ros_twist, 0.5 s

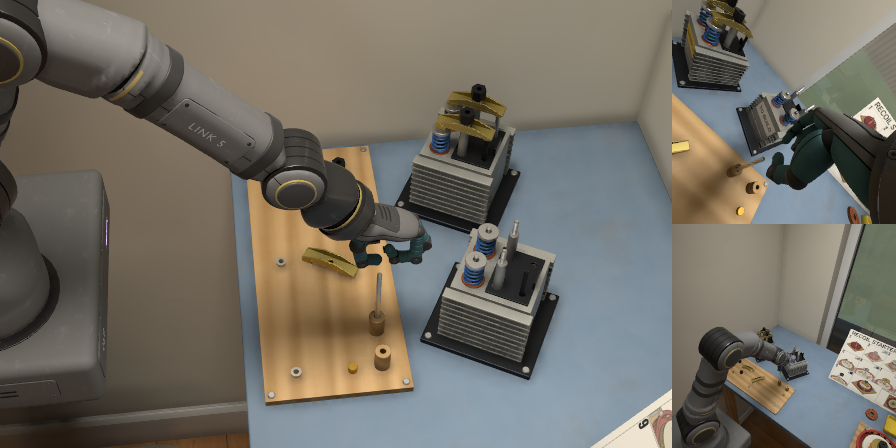R 503 -10 136, 0 0 -100, 100 2 0, 8, tips 15 24 90, 15 54 92, 5 36 62. Base. Camera 355 -720 1071, 8 64 -77, 99 -12 0

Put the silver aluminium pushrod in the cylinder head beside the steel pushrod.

twist: {linear: {x: -0.010, y: 0.004, z: -0.005}, angular: {x: 0.00, y: -0.01, z: -0.02}}
gripper: {position: 0.008}
thumb: {thumb_x: 0.000, thumb_y: 0.000, thumb_z: 0.000}
index: {index_x: 0.000, index_y: 0.000, index_z: 0.000}
middle: {middle_x: 0.000, middle_y: 0.000, middle_z: 0.000}
cmd_vel: {linear: {x: 0.000, y: 0.000}, angular: {z: 0.000}}
